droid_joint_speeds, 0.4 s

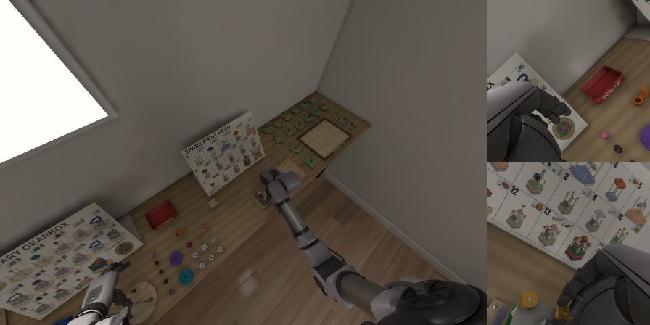R joints 3 6 94 6 -60 0, 501 -308 105, 0 0 -100, 100 0 0, 12, tips 15 33 124, 22 61 126, 5 59 125, -12 42 56, -28 40 51. L joints -19 19 133 11 -76 13, 369 320 220, 0 0 -100, -100 0 0, 96, tips 15 12 123, 26 -105 124, 5 -106 125, -16 -106 122, -40 -102 103. Torso joints 711. Base. Head -28 58. Camera 221 -32 910, 47 -25 -85, -47 -88 0

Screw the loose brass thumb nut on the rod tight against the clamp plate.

[0.36, 0.47, -0.34, 1.64, -0.64, -2.18, 0.82, 0.001, -0.009, 0.001, 0.001, 0.012, 0.001, 0.000, 0.010, -0.001, 0.000, 0.000, 0.000, 0.000, 0.000, 0.000, 0.00, 0.01, 0.00, 0.00, 0.00, 0.00, 0.00, 0.000, 0.000, 0.000, 0.000, 0.000, 0.000, 0.000, 0.000, 0.000, 0.000, 0.000, 0.000, 0.000, 0.000, 0.000, 0.000, 0.000, 0.000, 0.000, 0.00, 0.00]
